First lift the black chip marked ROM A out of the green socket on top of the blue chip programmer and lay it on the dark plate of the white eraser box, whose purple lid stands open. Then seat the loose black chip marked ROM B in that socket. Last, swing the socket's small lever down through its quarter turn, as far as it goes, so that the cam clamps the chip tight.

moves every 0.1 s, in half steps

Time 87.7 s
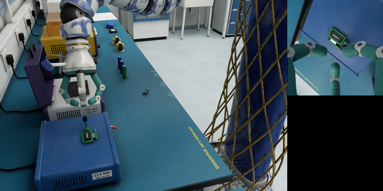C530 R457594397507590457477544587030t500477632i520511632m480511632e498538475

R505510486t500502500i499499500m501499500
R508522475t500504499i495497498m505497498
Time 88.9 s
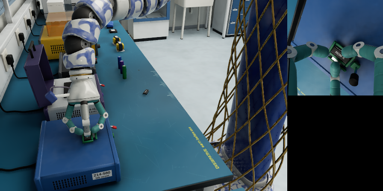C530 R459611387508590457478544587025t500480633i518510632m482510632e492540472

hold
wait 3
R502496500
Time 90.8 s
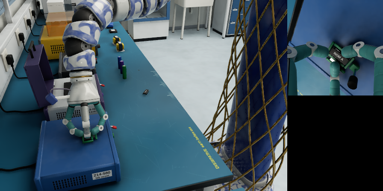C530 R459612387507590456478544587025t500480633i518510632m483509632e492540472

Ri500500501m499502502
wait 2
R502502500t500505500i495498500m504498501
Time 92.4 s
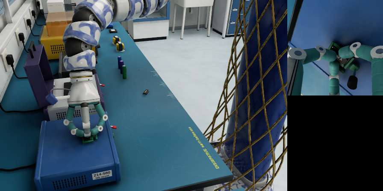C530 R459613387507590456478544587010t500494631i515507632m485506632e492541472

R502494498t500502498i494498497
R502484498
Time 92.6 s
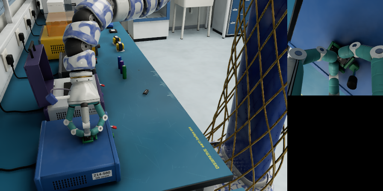C530 R459612387507590457478544587009t500495630i514506632m485506632e492541472

R502468498
R502452498
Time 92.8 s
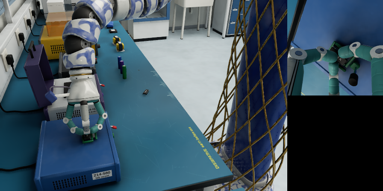C530 R459610387507590456478544587008t500495630i515506632m485505632e492540472

R502434502502502500500
R501424508502506502500
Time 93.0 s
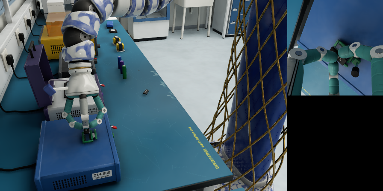C530 R459605387507590457478544587008t500495630i515506632m485505632e493539472

R499430518502512506500e542484501
R496444528501518512500e566498499
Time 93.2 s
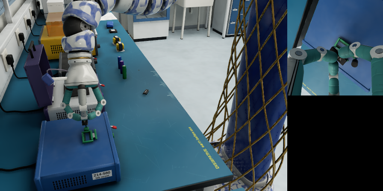C530 R459600388505590456480544588008t500495630i515506632m485505632e496538471

R495458534501522516500e583506495
R489464541498524520500e599518488
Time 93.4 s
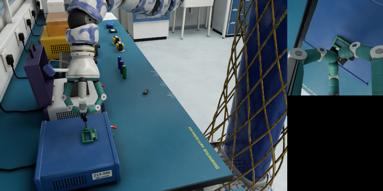C530 R458596390499590456483543589008t500495630i515506632m485505632e503538471

R488474551500524520500e607524487
R485478561500526522500
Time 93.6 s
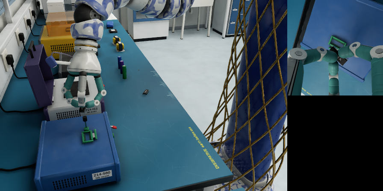C530 R457593394491589456486543589008t500495630i515506632m485505632e511540470

R484484573500530524500m506500497
R481486587500534526500
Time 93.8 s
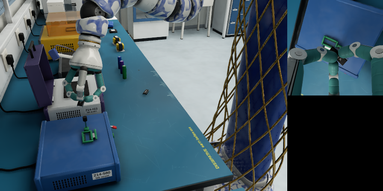C530 R455592401480588457492543590008t500495630i515506632m485505632e520542469

R475490604500536522500
R468492622501538516500
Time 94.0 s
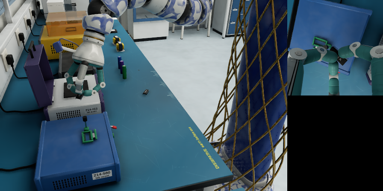C530 R453591407473587458497543590008t500495630i515506632m485505632e528544469

R463496633499540508500
R459500637498540502500
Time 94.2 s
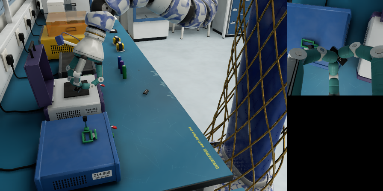C530 R449590420465585461508544590008t500495630i515506632m485505632e533547470

R461510637497540494500
R458518639497538490500
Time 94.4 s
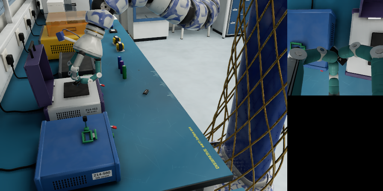C530 R446592431463586464518545588008t500495630i515506632m485505632e534548473

R457526635495538484500
R457536633494536477500
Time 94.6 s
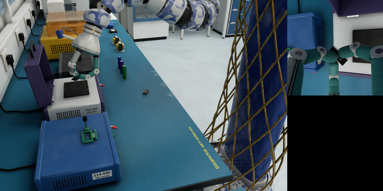C530 R443593440463586466526545585008t500495630i515506632m485505632e532550477

R464550619492534473500
R470562602490530473500
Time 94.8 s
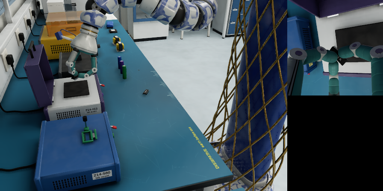C530 R439598452467589468540545580008t500495630i515506632m485505632e527551481

R478568572490524477500
R488568543493518483500
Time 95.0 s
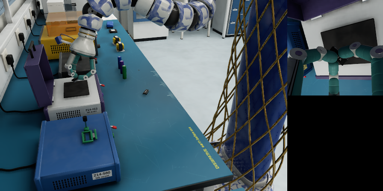C530 R437604458470590467549544576008t500495630i515506632m485505632e524553485

R496554520
R499532508498506496500
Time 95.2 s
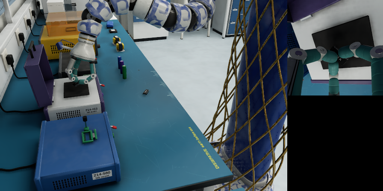C530 R437609460472590467552543574008t500495630i515506632m485505632e522555487

hold
hold
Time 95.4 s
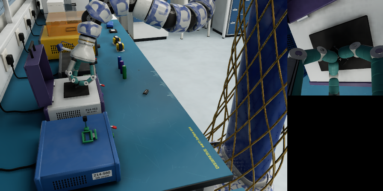C530 R437610460472590467553543573008t500495630i515506632m485505632e522556488

hold
hold
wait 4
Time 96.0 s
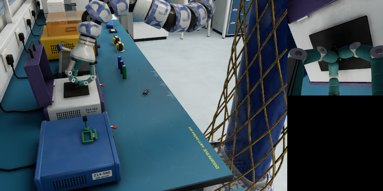C530 R437609460472590467553543573008t500495630i515506632m485505632e522556488

hold
R502502498
R502506498
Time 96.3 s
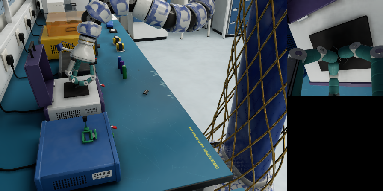C530 R437610460472590467553543573008t500495630i515506632m485505632e522556488

R502510498
R502510498
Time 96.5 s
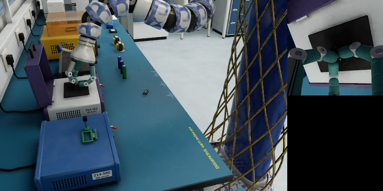C530 R436611460472590467553543573008t500495630i515506632m485505632e522557488

R502510500
R502508500
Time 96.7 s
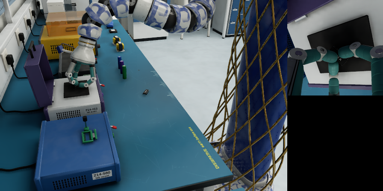C530 R436611460472590467553543573008t500495630i515506632m485505632e522557489

R502508500
R502506498
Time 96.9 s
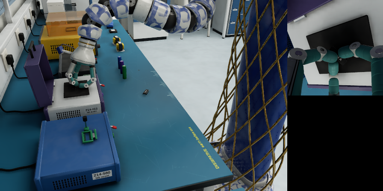C530 R436612460472590467553543573008t500495630i515506632m485505632e522557489

R502506498
R502506498
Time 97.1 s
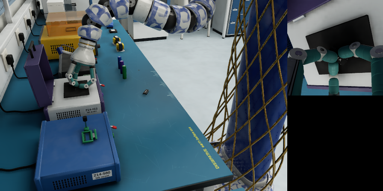C530 R436613460472590467553543573008t500495630i515506632m485505632e522558489

R502506500
hold
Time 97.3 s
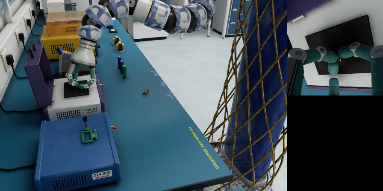C530 R436613460472590467553543573008t500496629i515506632m485505632e522558489

R502498500
hold
R502498498
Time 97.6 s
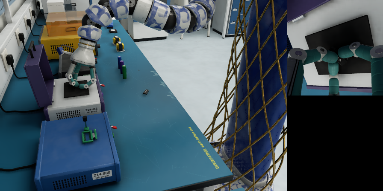C530 R436613460472590467553543573008t500496629i515506632m485505632e522558489

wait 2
Rt500499501
hold
Rt500496502i496500498m504501498
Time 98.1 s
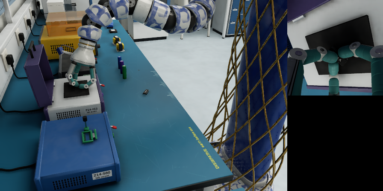C530 R436613460472590467553543573008t500495629i515506632m485505632e522558489

Rt500489503i500503499m499504499
Rt500484504i504505501m495506501
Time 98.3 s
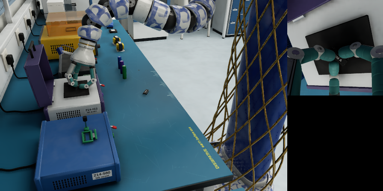C530 R436613460472590467553543573012t500491631i515506632m485506631e522558489

Rt500486502i505505501
Ri505504501m495504501
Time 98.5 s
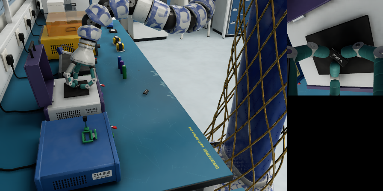C530 R436612460472590467553543573025t500479633i518510632m482509632e522558489

hold
Rm497503501
Rm497503502
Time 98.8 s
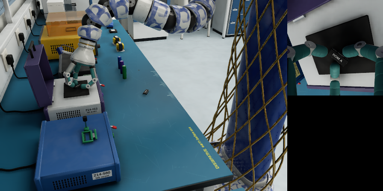C530 R436612460472590467553543573029t500477633i520511632m481510631e522558489

Ri501501500
R504500500
R506486500500500502500m497503503
R510466501502498502500
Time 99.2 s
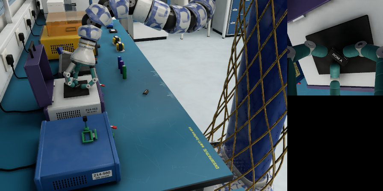C530 R437612460472590467553543573031t500477633i520512632m480511632e522558489

R527452508505496506500e532474479
R551446516509494509500m501500500e557472471
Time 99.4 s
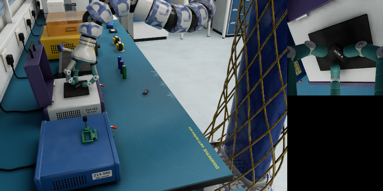C530 R438609460471590467551543574032t500477633i520512632m478513634e523556488

R574456526513492509500m502498499
R594466532517492509500e597484468
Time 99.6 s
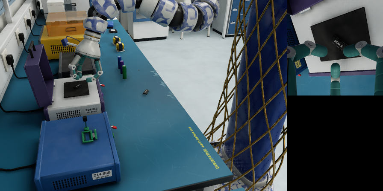C530 R443605462469590469549543576032t500477633i521512632m479513634e529554485

R603476539517492507500m501499499e607478471
R615486542518490501500e608484479
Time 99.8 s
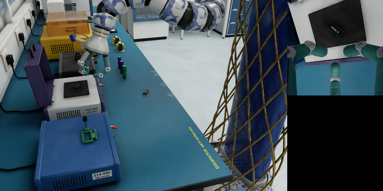C530 R450602465467590472546541579031t500477633i521512632m480512633e538552483

R623496544516488497500e603492488
R627502547515488493500e601492496
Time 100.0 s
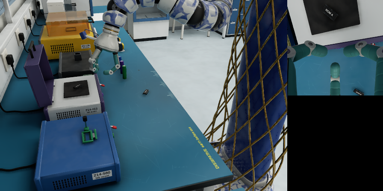C530 R460602469468591475543537582031t500477633i521512632m480512633e546551481

R629508547515486491500e596496502
R629512547515486487500e588498505
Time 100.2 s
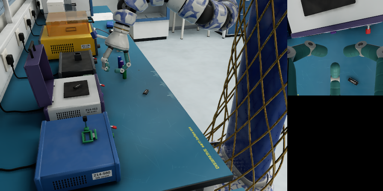C530 R467602472470592476542535584031t500477633i521512632m480512633e554551482

R629520547517486483500e578490500
R627532545522486476500e567484495
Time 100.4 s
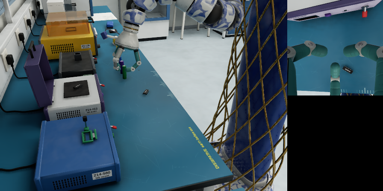C530 R477603475474594479539531587031t500477633i521512632m480512633e561550482

R621542544524486472500e553488494
R603554539526486472500e540504499
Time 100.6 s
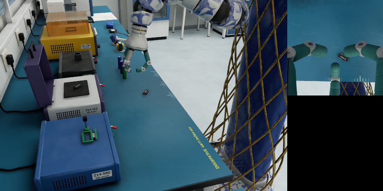C530 R490606480482597485537521590031t500477633i521512632m480512633e567549482

R584560531524488476500
R558562521517490483500
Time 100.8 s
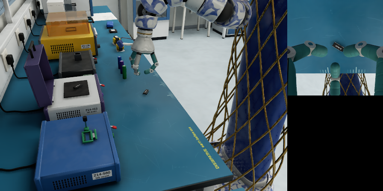C530 R497611483490599491535512593031t500477633i521512632m480512633e570550482

R537554511511492489500
R520536506
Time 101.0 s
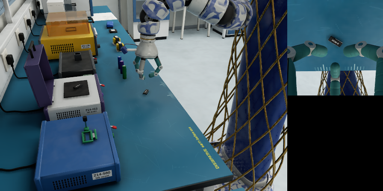C530 R501616485493600494533507594031t500477633i521512632m480512633e571552483

hold
hold
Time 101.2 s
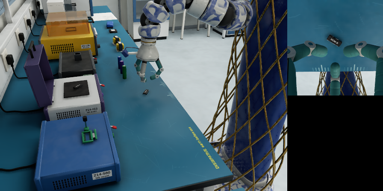C530 R502618485495600495532506594031t500477633i521512632m480512633e571553483

hold
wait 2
R497516492500502498500
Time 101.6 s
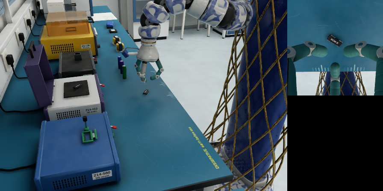C530 R502618485495600495532506594031t500477633i521512632m480512633e571553484

R495532486502504496500e486522501
R492554481507508493500e476540504
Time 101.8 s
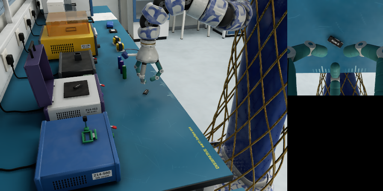C530 R502620484495600495532506594031t500477633i521512632m480512633e571554483

R493564481509512491500e469550506
R495562488
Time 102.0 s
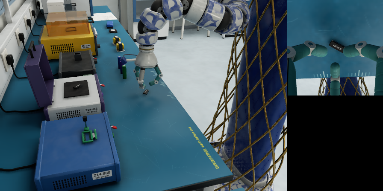C530 R501625482498600498536502593031t500477633i521512632m480512633e568558484

R498552494504506494500
R500534498
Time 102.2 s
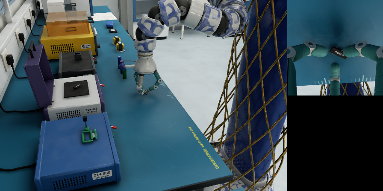C530 R501629482500600500537500593031t500477633i521512632m480512633e567561484

R502520498
hold
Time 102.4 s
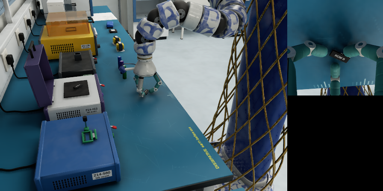C530 R501632481501600500538499592031t500477633i521512632m480512633e566562485

hold
hold
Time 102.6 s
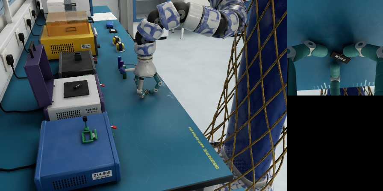C530 R501633481500600500538500592031t500477633i521512632m480512633e566562485

hold
Rt500505500i496497500m505497500
hold
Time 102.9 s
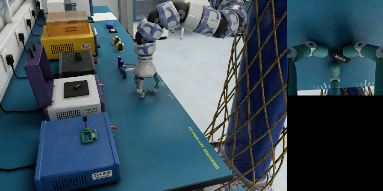C530 R501633481500600500538500592026t500480633i519511632m482511633e566562485

Ri496498500m505497500
Rt500504500i496498500m505497500
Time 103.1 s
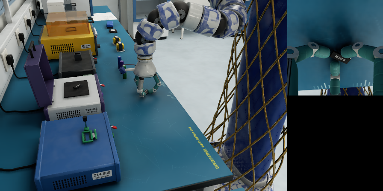C530 R501633481500600500538500592022t500482633i517510632m484509633e566562485

Ri496498500m505497500
Rt500504499i496498500m505497499
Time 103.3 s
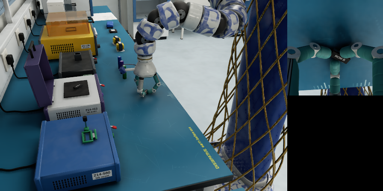C530 R501633481500600500538500592017t500484633i516509633m486507634e566562485

Rt500504500i500500499m501500499
Rt500500499i498499498m503499498
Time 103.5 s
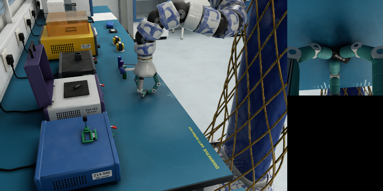C530 R501633481500600500538500592016t500486633i516509633m487507633e566562485

Rt500501498i495498497m506498496
Rt500502498i492496496m508496495
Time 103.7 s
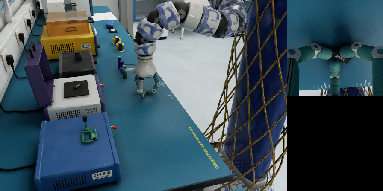C530 R501633481500600500538500592016t500486632i516508633m487507633e566562485

Ri493497496
hold
